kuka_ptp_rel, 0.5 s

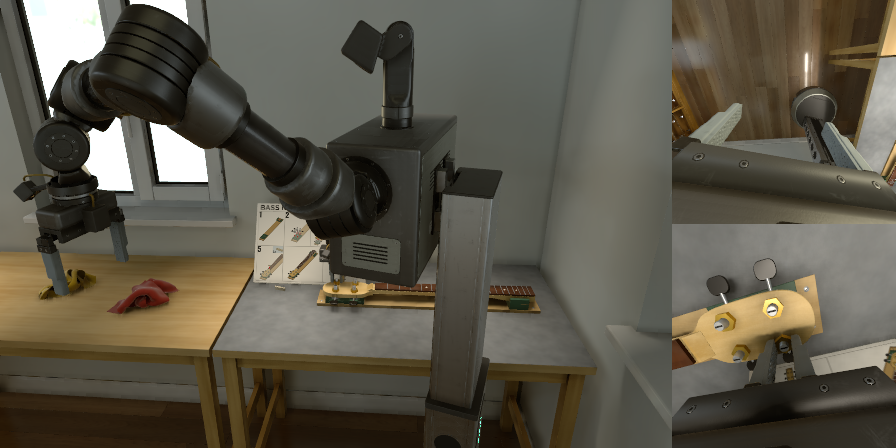R joints 74 55 -127 103 -42 -19 -152, 373 -411 870, 0 0 -100, 97 25 0, 21. L joints -17 133 18 111 -69 36 132, 418 476 1332, 0 0 -100, 0 -100 0, 110. Torso joints 925. Base. Camera -228 969 1692, 37 -85 -38, -92 -39 -2

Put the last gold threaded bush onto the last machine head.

R: PTP_REL {A1 -1.23, A2 0.03, A3 1.25, A4 -0.73, A5 -0.13, A6 -0.10, A7 6.08}
R: GRIP(0.0)
L: PTP_REL {A1 -0.07, A2 0.04, A3 0.03, A4 -0.04, A5 0.02, A6 0.01, A7 0.01}
